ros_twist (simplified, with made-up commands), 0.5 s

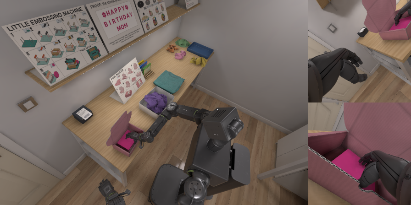R 541 -36 28, 24 9 -97, 97 -6 24, 66, tips 13 1 105, 18 80 106, 3 79 105, -11 80 102, -23 80 90. L 491 327 151, 19 -9 -98, -89 41 -21, 30, tips 12 -18 104, 18 -61 105, 3 -61 105, -11 -61 102, -23 -63 92. Base. Camera 286 410 1169, 16 -62 -77, -91 -39 12

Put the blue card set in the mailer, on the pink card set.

right_twist: {linear: {x: -0.002, y: -0.013, z: 0.183}, angular: {x: 0.28, y: -0.05, z: 0.07}}
right_gripper: {position: 0.043}
right_thumb: {thumb_x: 0.000, thumb_y: 0.026, thumb_z: -0.002}
right_index: {index_x: 0.000, index_y: -0.023, index_z: 0.000}
right_middle: {middle_x: 0.000, middle_y: -0.026, middle_z: 0.000}
right_ring: {ring_x: 0.000, ring_y: -0.023, ring_z: 0.000}
right_little: {little_x: 0.000, little_y: -0.022, little_z: 0.005}
left_twist: {linear: {x: 0.000, y: 0.000, z: 0.000}, angular: {x: 0.00, y: 0.00, z: 0.00}}
left_gripper: {position: 0.031}
left_thumb: {thumb_x: 0.000, thumb_y: 0.000, thumb_z: 0.000}
left_index: {index_x: 0.000, index_y: 0.000, index_z: 0.000}
left_middle: {middle_x: 0.000, middle_y: 0.000, middle_z: 0.000}
left_ring: {ring_x: 0.000, ring_y: 0.000, ring_z: 0.000}
left_little: {little_x: 0.000, little_y: 0.000, little_z: 0.000}
cmd_vel: {linear: {x: 0.000, y: 0.000}, angular: {z: 0.000}}
